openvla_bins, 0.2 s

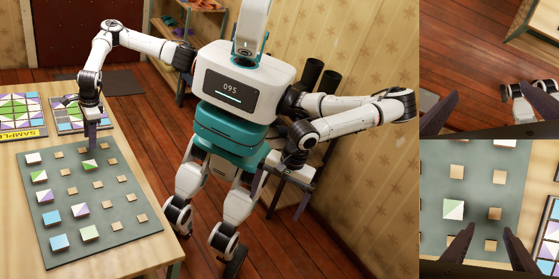R -451 1 1369, -18 77 61, -47 -61 64, 60. L 190 190 1065, -17 78 60, -86 -42 30, 128. Base. Camera 971, 17 -78 -60

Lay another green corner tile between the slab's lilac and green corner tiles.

135 151 103 128 127 127 119 128 128 128 128 128 128 255 128 128 128
